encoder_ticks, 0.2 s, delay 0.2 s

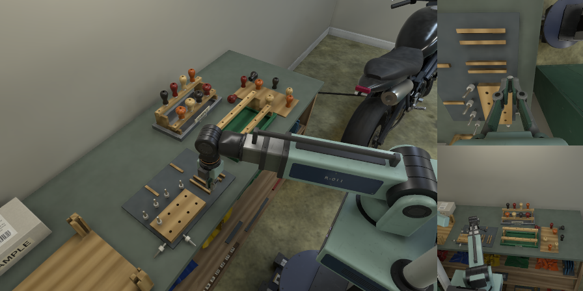R joints -20 90 33 33 0 -90 -71, 546 178 946, 0 0 -100, -100 -1 0, 7. Torso joints 685. Base. Camera 210 593 1732, 40 -55 -74, -81 -58 -1
1824,3071,33,33,2049,1026,1244,7,685,0,0,2048

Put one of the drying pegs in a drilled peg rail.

1954,3119,36,36,2048,977,1114,0,685,0,0,2048
